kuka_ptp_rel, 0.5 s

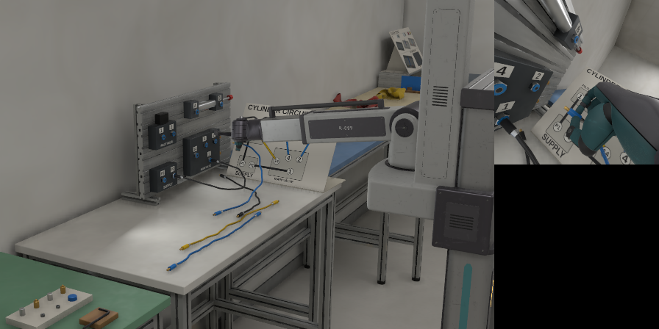R joints 4 81 134 -72 -62 100, 752 -219 142, 31 -46 -83, 20 -82 53, 0, tips 19 37 103, 19 58 105, 7 33 70, -8 29 64, -17 31 56. Torso joints 697. Base. Camera -485 2124 809, 44 -86 -27, -89 -46 0

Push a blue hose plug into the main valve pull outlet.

; hold
